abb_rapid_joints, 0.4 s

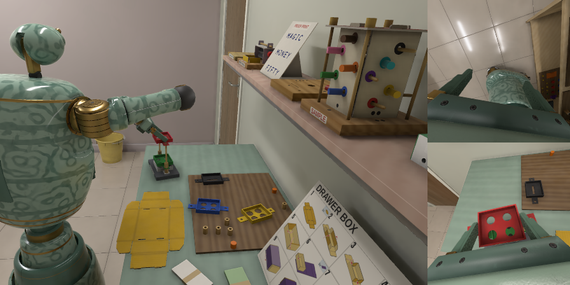R joints 107 36 -110 128 108 -139 9, 468 -228 979, 51 -50 -70, -71 -71 0, 88. L joints 7 -3 -9 111 51 -142 63, 371 179 725, 0 0 -100, 0 -100 0, 110. Torso joints 297. Base. Camera -586 -897 1482, 85 34 -40, 38 -92 4
T_ROB_R: MoveAbsJ [107.0,35.6,-109.5,128.4,108.1,-138.7,9.5], vmax, fine, tool0;
T_ROB_R: g_MoveTo 88.0;
T_ROB_L: MoveAbsJ [6.8,-3.5,-9.1,111.3,51.2,-141.6,62.8], vmax, fine, tool0;
T_ROB_L: g_MoveTo 110.0;
Set_torso [297.0];
Set_base [0.0,0.0,0.0];

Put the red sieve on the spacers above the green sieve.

T_ROB_R: MoveAbsJ [103.2,35.3,-110.4,127.3,103.4,-137.7,9.4], vmax, fine, tool0;
T_ROB_R: g_MoveTo 87.1;
Set_base [0.0,-0.2,0.0];
